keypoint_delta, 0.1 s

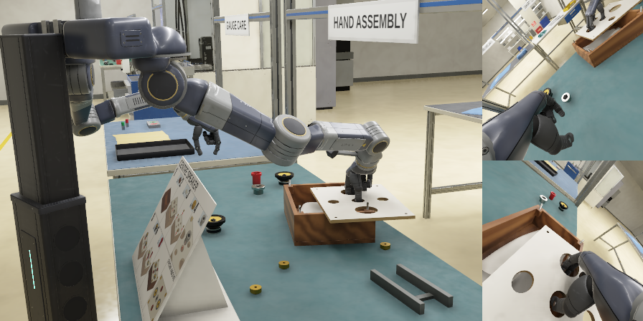R 309 506 1525, 0 100 0, -6 0 100, 47, tips 15 16 124, 24 77 125, 6 78 126, -10 40 66, -21 39 60. L -130 424 1873, 0 100 0, -100 0 -6, 22, tips 15 -21 124, 15 -72 125, 7 -44 74, -10 -40 66, -22 -40 59. Base. Camera 1412, -1 24 97, 100 4 0

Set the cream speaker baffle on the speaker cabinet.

R499500500t500500500i500499500m500500500r500500500l500500500 L500500500496500499505500500t500500500i500500500m500500500r500500500l500500500 B500500500
